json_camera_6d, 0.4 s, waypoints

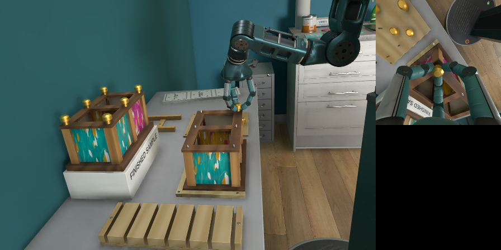R 164 -64 1016, 11 91 40, 20 37 -91, 20, tips 0 -19 152, 15 9 151, -15 9 152. Base. Camera 525, -11 -91 -40
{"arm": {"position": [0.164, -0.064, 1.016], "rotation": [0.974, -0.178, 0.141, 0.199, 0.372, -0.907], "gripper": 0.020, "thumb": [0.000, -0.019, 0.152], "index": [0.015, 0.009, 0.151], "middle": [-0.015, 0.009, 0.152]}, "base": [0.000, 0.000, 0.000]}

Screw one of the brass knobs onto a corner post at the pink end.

{"arm": {"position": [0.163, -0.065, 1.017], "rotation": [0.985, -0.047, -0.168, -0.133, 0.416, -0.899], "gripper": 0.028, "thumb": [0.000, -0.024, 0.152], "index": [0.019, 0.011, 0.152], "middle": [-0.019, 0.011, 0.152]}, "base": [0.000, 0.000, 0.000]}
